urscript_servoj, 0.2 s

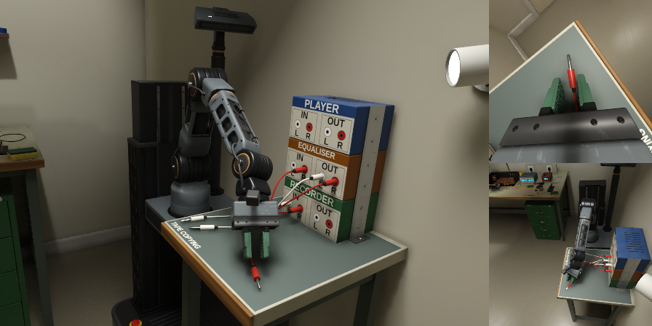R joints 9 19 104 -26 25 40, 588 -120 49, 52 -27 -81, -47 -88 -1, 24. Torso joints 370. Base. Camera 1089 -533 431, -77 57 -28, 58 81 6
servoj([0.1595, 0.3346, 1.8219, -0.4517, 0.4290, 0.6897])
rq_move(189)
set_torso([0.370])
set_base([0.000, 0.000, 0.0000])

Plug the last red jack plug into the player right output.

servoj([0.1658, 0.3859, 1.8176, -0.4863, 0.3887, 0.7150])
